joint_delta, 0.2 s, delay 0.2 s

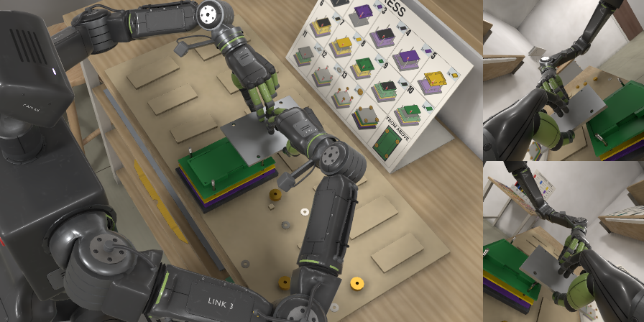R joints 65 42 -59 92 119 -58 -56, 489 -55 136, 6 46 -89, -1 89 46, 34, tips 15 21 125, 24 69 126, 6 70 126, -10 40 66, -22 39 59. L joints 61 36 -52 93 111 -61 -51, 489 29 137, 7 -46 -89, 1 89 -46, 33, tips 15 -21 125, 24 -69 126, 6 -70 126, -10 -40 66, -21 -39 60. Torso joints 335. Base. Camera 3 -709 1191, 30 50 -81, 85 -52 0

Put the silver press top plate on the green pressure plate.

R467555495663459576590485t503526493i500500500m500500500r499500500l500500500 L455582501659494558563485t503475493i500500500m500500500l500500500 B500500500
